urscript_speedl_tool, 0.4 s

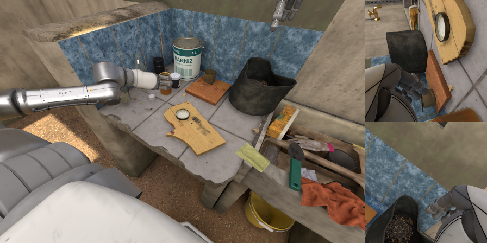R 259 111 477, 0 100 0, 57 0 82, 104, tips 9 -10 133, 25 112 135, 7 113 135, -11 113 131. L -116 389 593, 22 52 83, -97 0 26, 95, tips 10 4 134, 25 -106 135, 6 -107 135, -11 -107 131. Camera 494, 0 74 67, 100 0 0

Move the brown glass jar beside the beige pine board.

speedl(in_tool([0.000, 0.000, 0.000, 0.00, 0.00, 0.00]), a=5) # right
rq_move(0) # right
set_thumb([0.000, 0.000, 0.000]) # right
set_index([0.000, 0.000, 0.000]) # right
set_middle([0.000, 0.000, 0.000]) # right
set_ring([0.000, 0.000, 0.000]) # right
speedl(in_tool([0.005, -0.005, 0.004, 0.00, -0.02, 0.01]), a=5) # left
rq_move(22) # left
set_thumb([0.000, 0.000, 0.000]) # left
set_index([0.000, 0.000, 0.000]) # left
set_middle([0.000, 0.000, 0.000]) # left
set_ring([0.000, 0.000, 0.000]) # left
